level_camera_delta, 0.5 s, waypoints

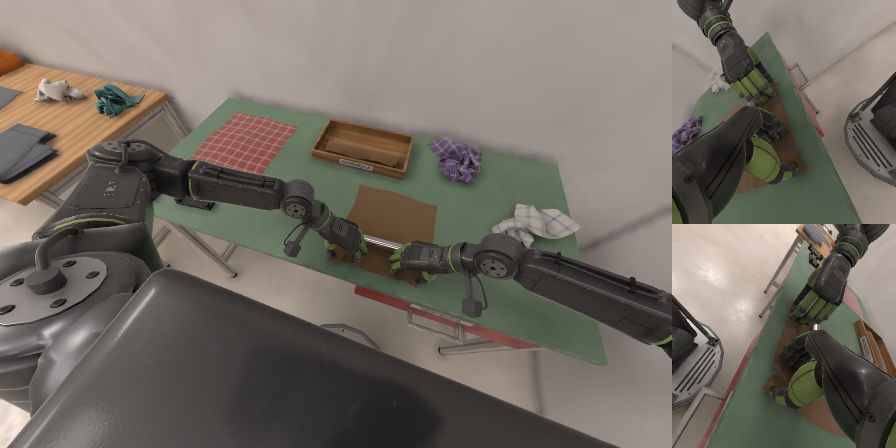R 185 563 193, -1 100 0, -91 -1 42, 43, tips 15 18 124, 21 76 125, 4 76 125, -12 77 121, -28 79 109. L 20 562 249, 1 100 0, -97 1 25, 44, tips 15 -18 124, 21 -76 126, 4 -76 125, -12 -77 122, -28 -79 109. Base. Head 20 58. Camera 1433, 0 85 53, 100 0 0

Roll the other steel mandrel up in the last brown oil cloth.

R499507500500500500501t500499501i500500500m500500500r500500500l500500500 L499507500500500500501t500500500i500500500m500500500r500500500l500500500 B500500500
